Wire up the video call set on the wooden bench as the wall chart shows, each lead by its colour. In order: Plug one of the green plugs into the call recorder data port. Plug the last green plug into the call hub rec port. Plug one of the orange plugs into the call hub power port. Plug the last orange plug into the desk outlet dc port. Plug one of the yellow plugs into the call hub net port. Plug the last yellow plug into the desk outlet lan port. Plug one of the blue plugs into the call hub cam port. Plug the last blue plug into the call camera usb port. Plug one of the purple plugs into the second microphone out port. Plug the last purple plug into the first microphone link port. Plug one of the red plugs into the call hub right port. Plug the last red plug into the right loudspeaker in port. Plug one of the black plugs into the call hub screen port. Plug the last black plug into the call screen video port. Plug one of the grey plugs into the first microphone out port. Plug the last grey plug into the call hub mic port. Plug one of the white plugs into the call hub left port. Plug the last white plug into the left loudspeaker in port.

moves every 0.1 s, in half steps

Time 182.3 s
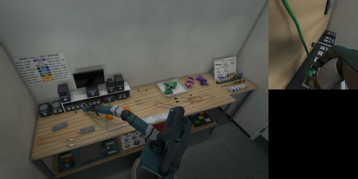C541 R376808528471549582406502466003t517534624i517558625m506545563e490751454

R499500506500500500500
hold
R500500502
hold
hold
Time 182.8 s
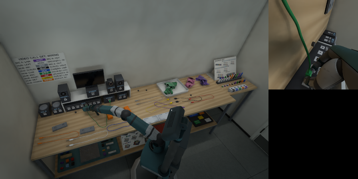C541 R376808528472549582406502467003t517534624i517558625m506545563e490751455

Rt500517494i502484494
Rt502527489i504475488
Rt503530486i505472485
R500500502t503531486i506471485
R501500504i506471485
R499498506
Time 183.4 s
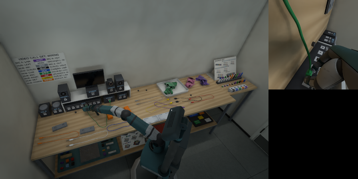C541 R376808528472549582406502467002t517535624i516558625m506545563e490751455

R500498510
R498500510500502500500
R498500512
R496500515
R496500515
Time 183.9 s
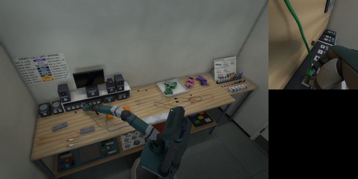C541 R375808529472549582406502467002t517535623i516558625m506545563e490752455

R497502519
R495502521
hold
hold
R499502506t501526489i505475488
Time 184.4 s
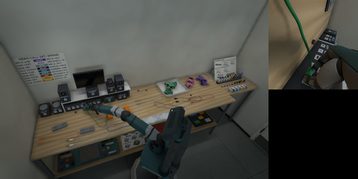C541 R375808530472549583406502467002t518535624i516558625m506545563e489754456

R502500498t500511496i502489496
R502500498t500499500i500501500
R500500498t501497500i500502500
R500500498500500500500t501495500i500504500
R500498498t499492500i499508500m500499504
